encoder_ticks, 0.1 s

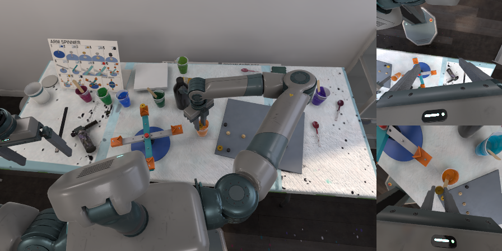R joints 90 49 -99 125 85 -83 -134, 490 -229 170, 0 -1 -100, 50 -87 1, 27. L joints 140 60 -91 137 -42 100 -99, 303 276 485, 0 0 -100, 0 100 0, 128. Torso joints 724. Base. Camera -55 -139 1098, 51 -3 -86, -18 -98 -7
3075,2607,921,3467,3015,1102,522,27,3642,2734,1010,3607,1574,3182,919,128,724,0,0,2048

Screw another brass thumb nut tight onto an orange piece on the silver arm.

3072,2496,929,3392,3027,1108,371,0,3643,2734,1011,3607,1575,3182,919,128,724,0,0,2048
